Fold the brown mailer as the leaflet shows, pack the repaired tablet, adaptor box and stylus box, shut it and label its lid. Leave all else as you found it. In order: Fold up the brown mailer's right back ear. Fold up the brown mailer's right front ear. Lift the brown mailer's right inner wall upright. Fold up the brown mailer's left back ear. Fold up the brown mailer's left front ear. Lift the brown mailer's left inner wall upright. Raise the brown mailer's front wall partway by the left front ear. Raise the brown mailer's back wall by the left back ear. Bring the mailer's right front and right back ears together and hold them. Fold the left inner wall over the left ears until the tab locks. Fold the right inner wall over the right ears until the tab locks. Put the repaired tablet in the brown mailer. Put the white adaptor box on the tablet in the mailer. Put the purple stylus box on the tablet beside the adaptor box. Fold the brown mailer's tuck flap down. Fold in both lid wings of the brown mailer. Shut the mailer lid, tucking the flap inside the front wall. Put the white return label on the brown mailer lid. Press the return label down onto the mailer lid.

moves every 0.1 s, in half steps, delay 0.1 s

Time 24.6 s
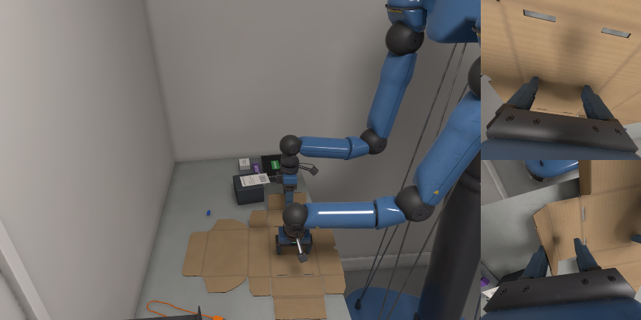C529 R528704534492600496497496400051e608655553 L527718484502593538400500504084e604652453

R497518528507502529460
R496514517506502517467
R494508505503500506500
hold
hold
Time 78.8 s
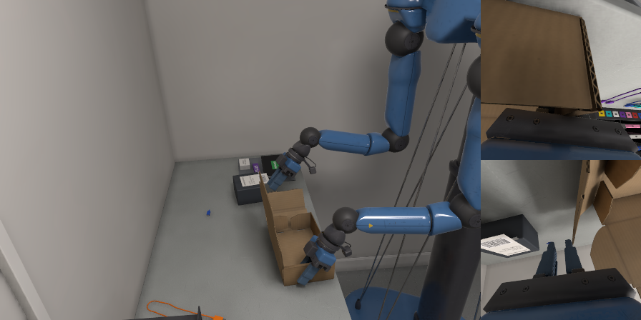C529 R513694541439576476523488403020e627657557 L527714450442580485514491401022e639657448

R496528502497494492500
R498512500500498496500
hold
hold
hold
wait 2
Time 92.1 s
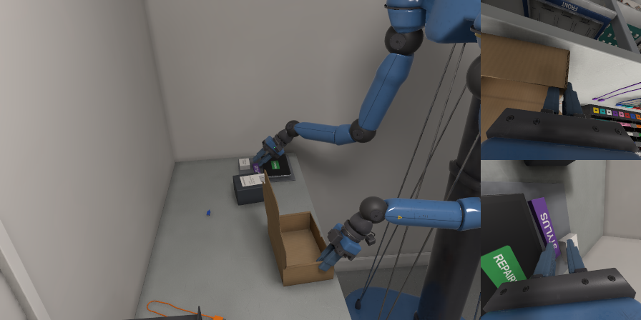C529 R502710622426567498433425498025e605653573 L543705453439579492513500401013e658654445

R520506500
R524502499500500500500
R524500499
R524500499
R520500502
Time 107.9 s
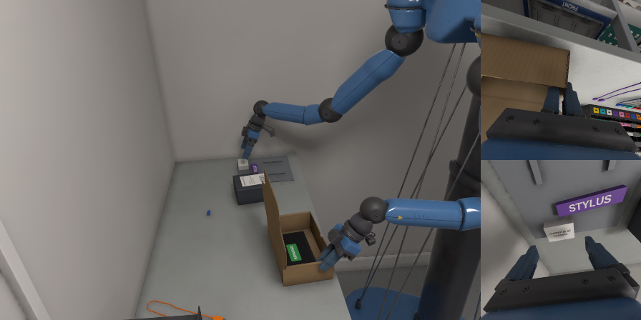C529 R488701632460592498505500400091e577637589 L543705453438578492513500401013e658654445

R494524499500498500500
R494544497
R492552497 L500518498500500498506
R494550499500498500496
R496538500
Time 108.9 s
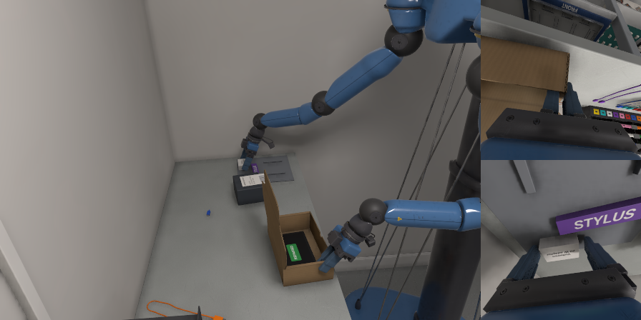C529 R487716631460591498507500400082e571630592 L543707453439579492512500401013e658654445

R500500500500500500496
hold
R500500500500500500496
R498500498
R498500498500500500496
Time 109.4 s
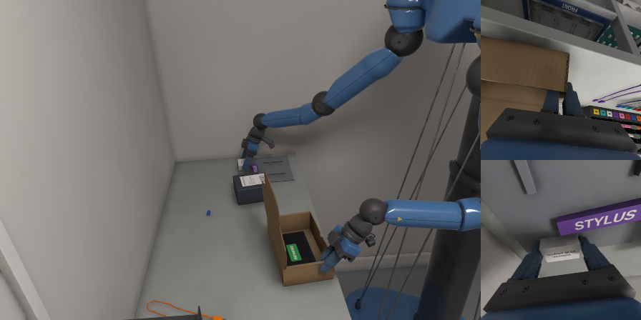C529 R487716631460591498507501400075e572631592 L543707453439579492512500401013e658654445

hold
R500500500500500500496
hold
R500502500500500500496
hold
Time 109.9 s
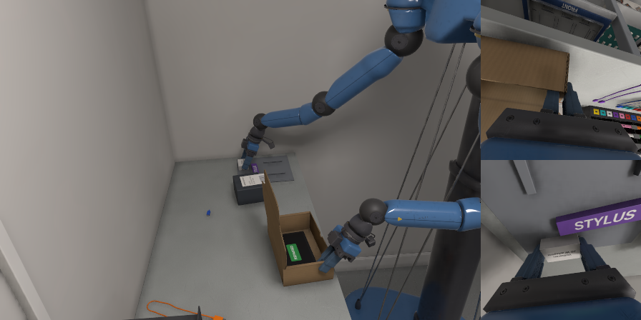C529 R487716631459591498507500400065e572631592 L543707453439579492512500401013e658654445

hold
hold
R498500500500500500496
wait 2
R498486498507500509500
R498468498512500519500
R502460498515500524506
R500452498517500526500
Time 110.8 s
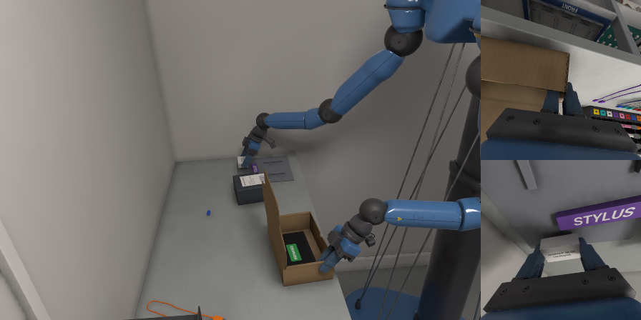C529 R486712631451587503506507400065e578637588 L543707453439579492512500401013e658654445

R500430496519500528500
R501402492520500532500
R512404462515500528500
R524424427506500519500
R535456399497504510500
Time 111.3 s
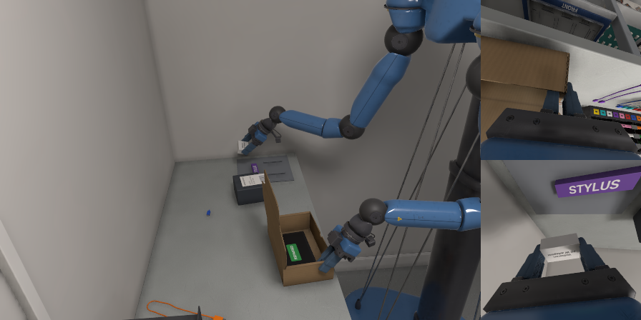C529 R489690626431570516502524403065e595650576 L543707453439579492512500401013e658654446

R539484385488506501500
R540498379483506496500
R540502379483506494500
R542504378483504494500 L500508500
R542504378483504492500
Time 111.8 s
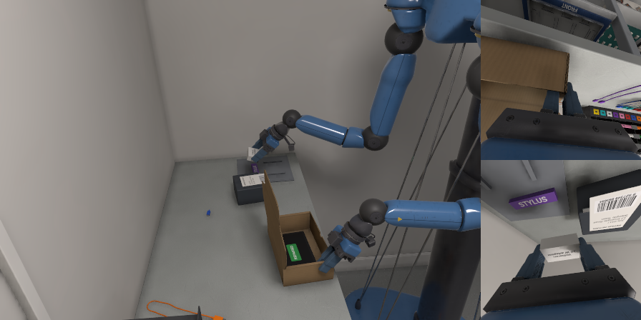C529 R502686591432572511496512401065e616657560 L543707453439579492512500401013e658654445

R542504378485502490500
R542504378485502490500
R542504376485502490500
R542504376487500489500
R542504378489498489500
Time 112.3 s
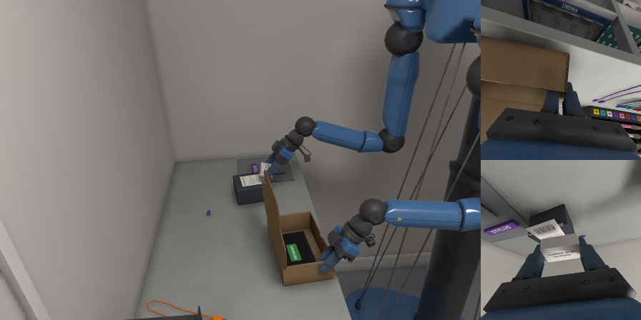C529 R514686557439579503494499400065e627657557 L543707453439579492512500401013e658654445

R542504378491498489500
R538504375491498491500
R534504373491498491500
R528504374493500491500
R522504373495502491500
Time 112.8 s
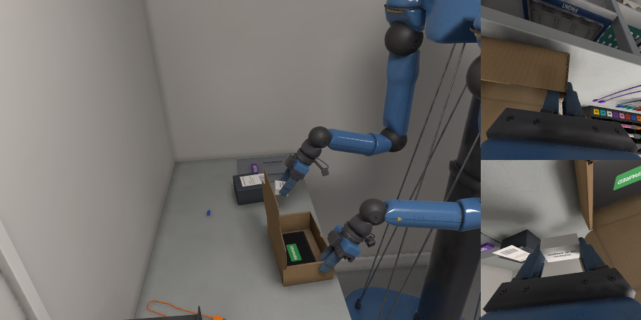C529 R523686527445583497494493400065e628657558 L543707453439579492512500401013e658654445

R517504371495496493500
R515502371498486496500
R513506372500478496500
R511512372501474494500
R504540391509480487500
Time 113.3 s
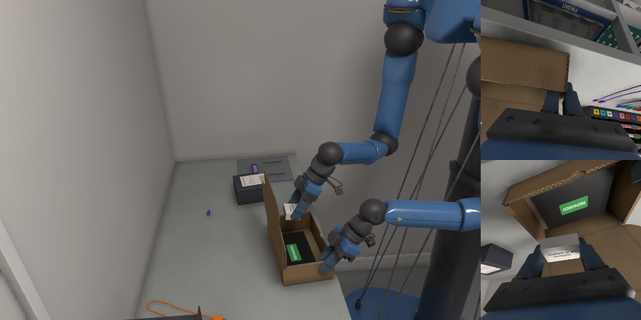C529 R528687489450586489507492401065e615656547 L543707453439579492512500401013e658654445

R491576421518488480500
R487586455516494484500
R492574483
R496566496500498498500
R496562500
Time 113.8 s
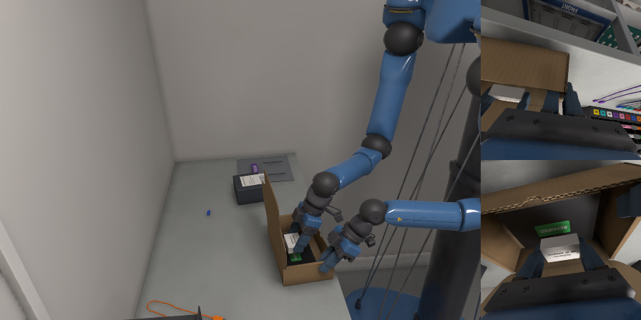C529 R527705478459591495512501401065e606653538 L543707453439579492512500401013e658654445

R496548500
R498530500
R498516500
hold
R500506500
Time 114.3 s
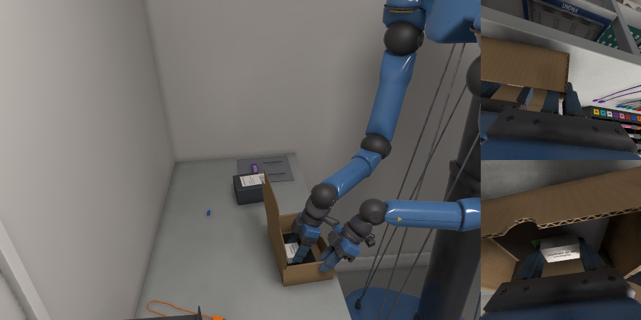C529 R526714478460591495513500401065e606653537 L543707453439579492512500401013e658654445

hold
hold
R500506500502500500519
hold
R500506500500500498500
hold
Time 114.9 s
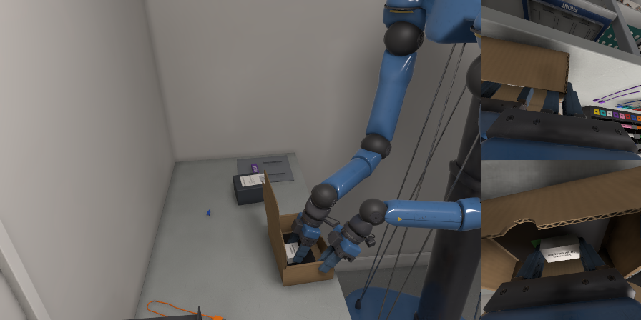C529 R526714478460591495513500401066e606653537 L543707453439579492512500401013e658654445

hold
hold
R500484500496500504496
R506436501486498516500
R513396507477500525500
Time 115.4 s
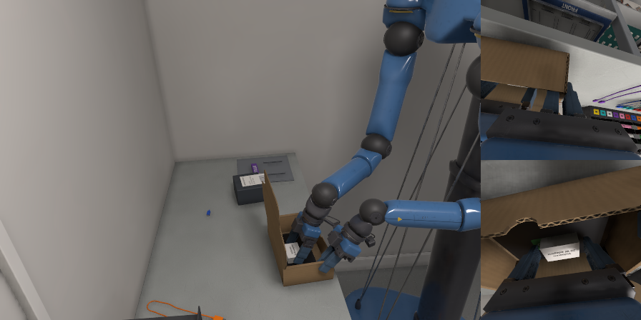C529 R527709478455589490513496401084e609654540 L543707453439579492512500401013e658654445

R512388531475504525500
R503404560478510521500
R491440594487522510496
R481474619492532501500
R477490630494538497496
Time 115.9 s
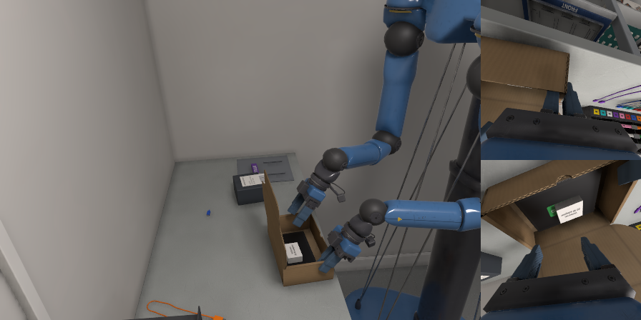C529 R527688494442579483503482402076e621657553 L543707453439579492512500401013e658654446

R477494633493542495500
R479494633493544495496
R479494633493546495500
R479496633491548495496
R479498633491548495500
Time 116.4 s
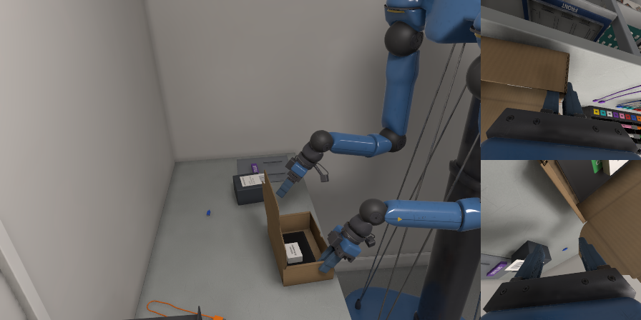C529 R521686530442581500464475410064e628657558 L543707453439579492512500401013e658654445

R479498633493548495496
R479498633493548495500
R479498633491548495496
R479498633491546495500
R479498633491546495496
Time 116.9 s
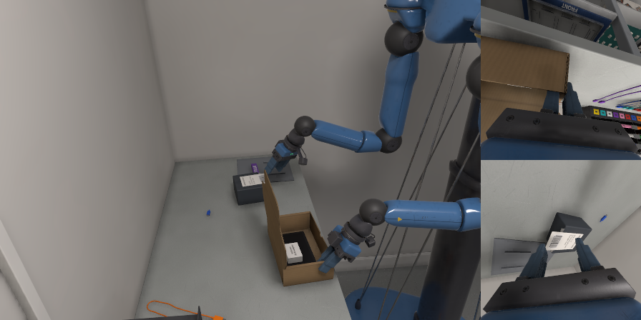C529 R516685566450585517428470437056e623657557 L543707453439579492512500401013e658654445

R479500631491544495500
R477504630491542493500
R474516624491540489500
R466540609488534479500
R462560589484528470500
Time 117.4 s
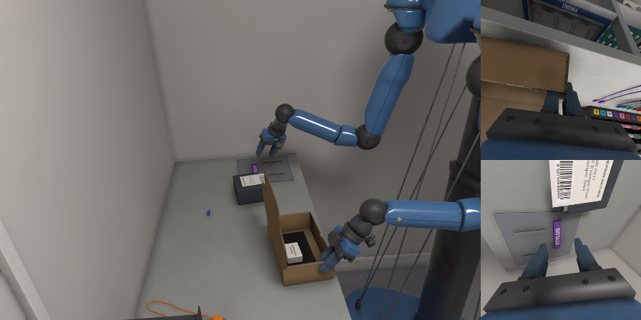C529 R509688601466590525408473472052e606655562 L543707453439579492512500401013e658654445

R463560567484520466500
R469552548484514464500
R479536531487510471500
R490518515492506483500
R499506506
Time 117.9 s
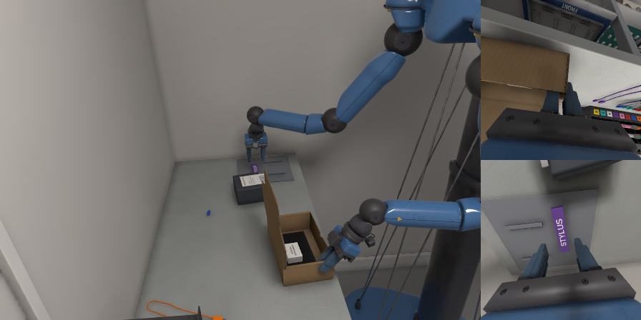C529 R501702615497599515401499489052e578642576 L543707453439579492512500401013e658654445

R500500502500502498500
hold
hold
hold
R498524498
R496546498
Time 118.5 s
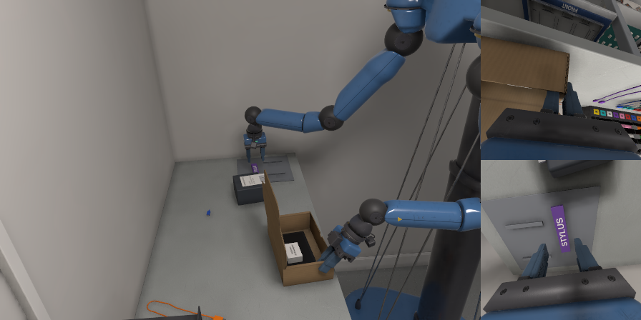C529 R501703616499599514401500490052e575640577 L543707453439579492512500401013e658654445

R496552498
R496548498500500500496
R498538498
R498526498
R500518500500500502496
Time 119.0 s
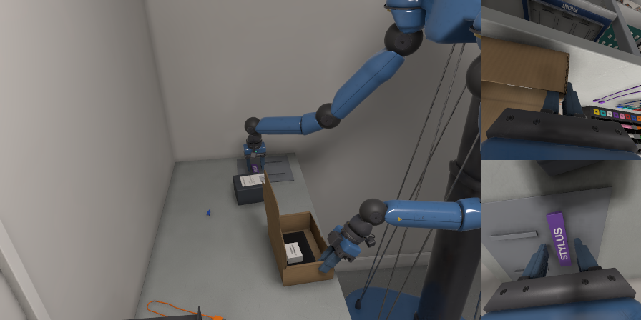C529 R501715615499599514401501490048e572637578 L543707453439579492512500401013e658654445

R500510500
R500504500500500500496
hold
R500500500500500500496
hold
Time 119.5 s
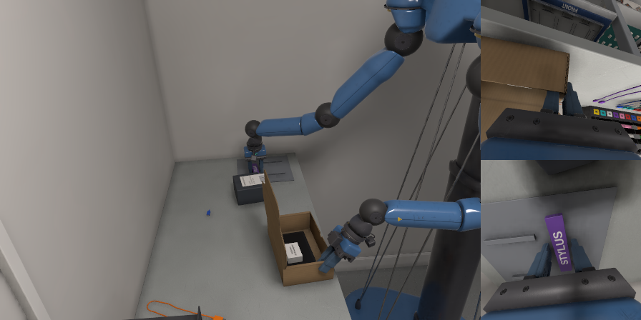C529 R501717616499599514401500490036e572637578 L543707453439579492512500401013e658654445

R500500500500500500496
hold
R498500498500500500496
hold
R500498500500500500496
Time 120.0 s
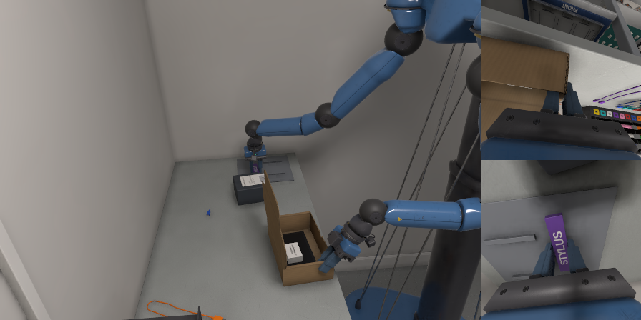C529 R501717615499599514400500490028e572637578 L543707453439579492512500401013e658654445

hold
R500500500500500500496
hold
R498500500500500500496
hold
hold
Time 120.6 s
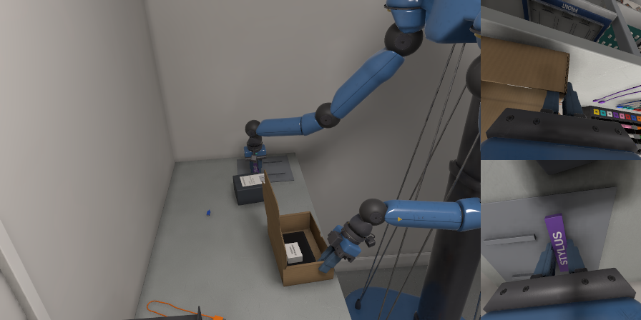C529 R501717616499599514401500490025e573637578 L543707453439579492512500401013e658654445

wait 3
R502498498
hold
R500500500
hold
hold
R498480500506500513500
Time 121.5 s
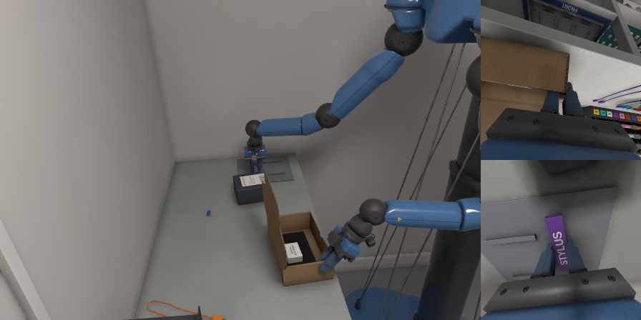C529 R501717616499599514401500490025e573638578 L543707453439579492512500401013e658654445

R498458500511500527500
R502448498514500531500
R502424496514500535500
R501398494516498538500
R509396471516488532500
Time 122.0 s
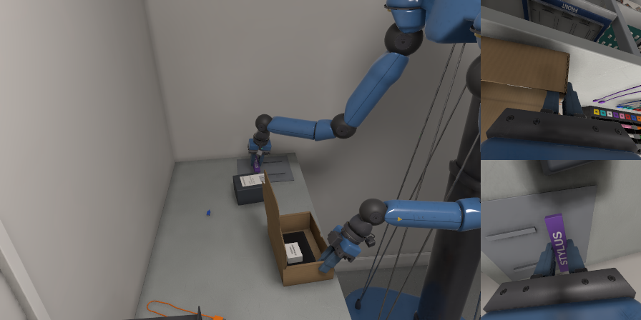C529 R501702615473593525404475488025e593650570 L543707453439579492512500401013e658654445

R519414437512476521500
R530446410511468507500
R536478391508462497500
R539496383507456491500
R541500381507454489500
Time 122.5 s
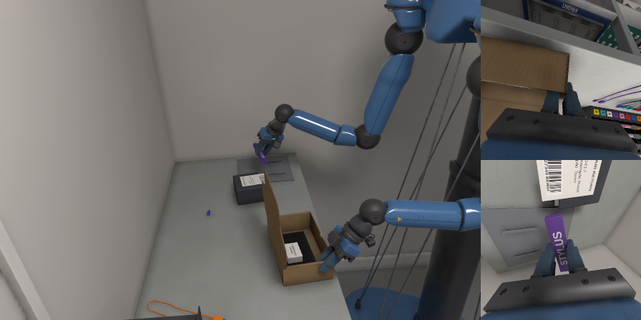C529 R507686597456586525413466464025e607655562 L543707453439579492512500401013e658654445

R541502381505454487500
R541502381505452487500
R541502381507448487500
R541502381507446487500
R541502381507446487500
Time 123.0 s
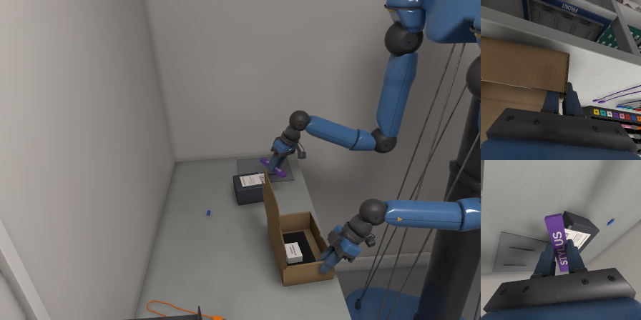C529 R519686565458590511435478427025e620657557 L543707453439579492512500401013e658654445

R539502383507446487500
R537502385507446487500
R533500385507446489500
R527500384505448491500
R523502383505452491500
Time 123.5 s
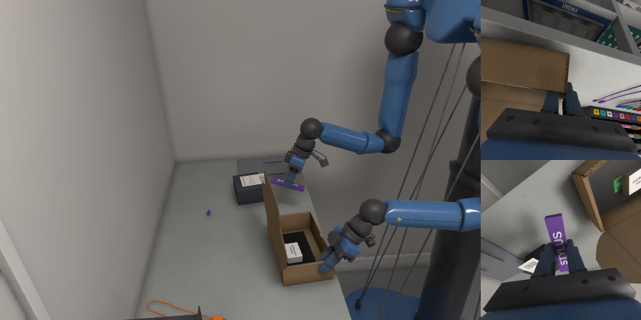C529 R529686533465594498477490403025e622657556 L543707453439579492512500401013e658654445

R514508380505458491500
R506516380503464492500
R489542403508476483500
R470572431515488474500
R469580461512496479500
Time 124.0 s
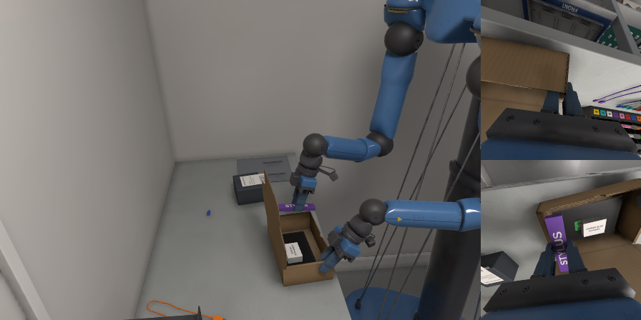C529 R532691503477597494511496401025e610655547 L543707453439579492512500401013e658654445

R482572486
R494568499500500498500
R498564500
R498550500
R498532500
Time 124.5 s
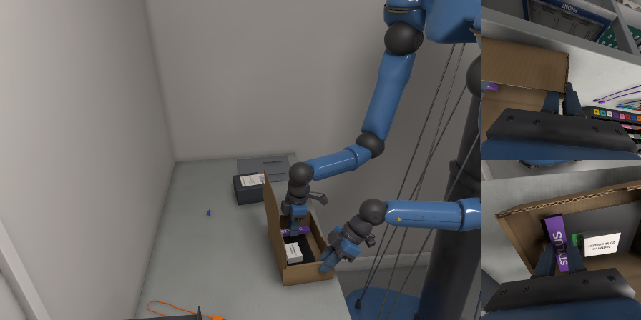C529 R527711498487599499513500401025e602653542 L543707453439579492512500401013e658654445

R498516498
R500506500
R500502500
hold
hold
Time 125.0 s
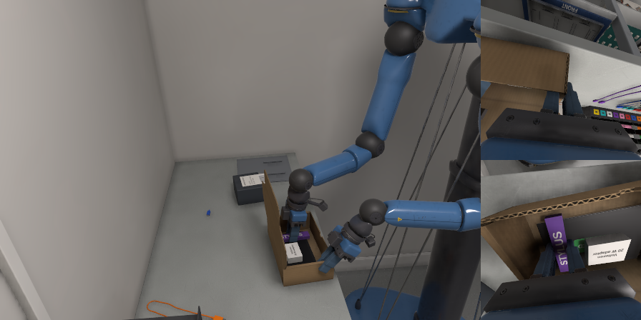C529 R527716498486599498513500401025e602653542 L543707453439579492512500401013e658654445

R500502500500500500519
hold
hold
hold
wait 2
R500484500498500504496
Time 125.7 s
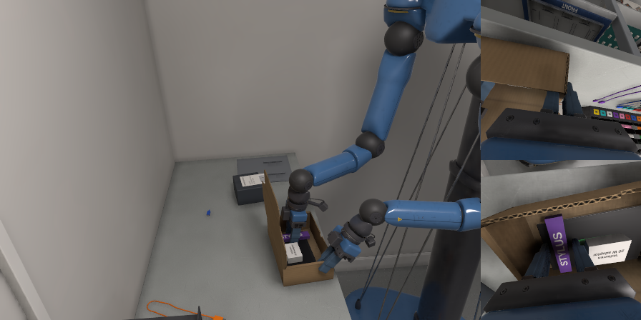C529 R527716498486599498513500401044e602653542 L543707453439579492512500401013e658654445

R502440500488500519500
R504408500477504527500
R504416502469514514496
R500440502465524496500
R496454504462532486496
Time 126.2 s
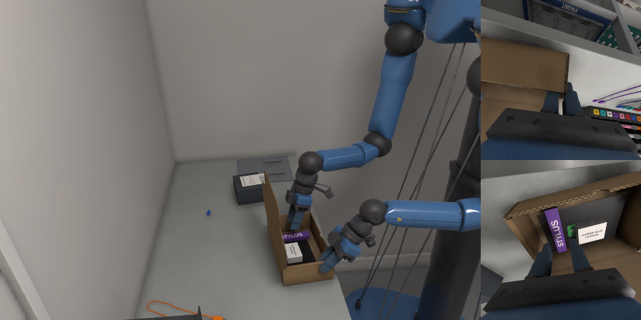C529 R528700498473595485509486401037e611656548 L543707453439579492512500401013e658654446

R495458507462534482500
R495460509461532478497
R495460511461530476500
R492460515461530476500
R490462517463530474500
